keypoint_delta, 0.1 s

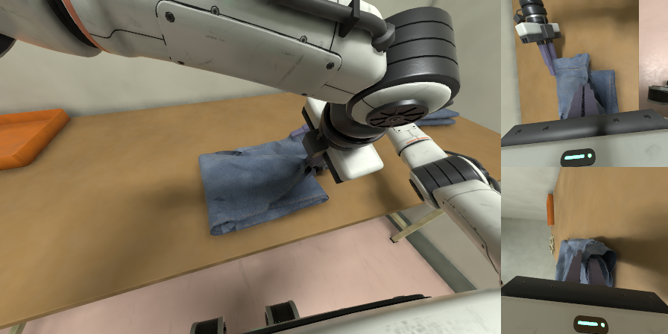R 154 339 470, -89 44 -12, 44 90 0, 14. L 144 261 275, 13 84 53, 33 46 -82, 3. Base. Head -10 46. Camera 1186, 0 72 69, 100 0 0

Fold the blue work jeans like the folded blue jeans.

R500500500498496501502504501 L500500500499497503502501496 B500500500
